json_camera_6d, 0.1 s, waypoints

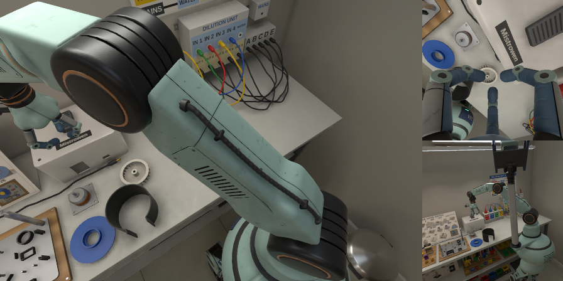R -407 -11 564, 0 53 85, 46 -75 47, 27, tips 0 -21 133, 19 11 132, -19 11 133. Base. Head -32 58. Camera 695, 0 -53 -85
{"arm": {"position": [-0.407, -0.011, 0.564], "rotation": [-0.885, -0.393, 0.249, 0.465, -0.751, 0.469], "gripper": 0.027, "thumb": [0.000, -0.021, 0.133], "index": [0.019, 0.011, 0.132], "middle": [-0.019, 0.011, 0.133]}, "base": [0.000, 0.000, 0.000], "head": [-0.557, 1.011]}

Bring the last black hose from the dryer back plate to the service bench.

{"arm": {"position": [-0.406, -0.011, 0.565], "rotation": [-0.885, -0.392, 0.249, 0.465, -0.751, 0.469], "gripper": 0.029, "thumb": [0.000, -0.021, 0.133], "index": [0.019, 0.011, 0.132], "middle": [-0.020, 0.012, 0.133]}, "base": [0.003, 0.051, 0.001], "head": [-0.550, 1.002]}
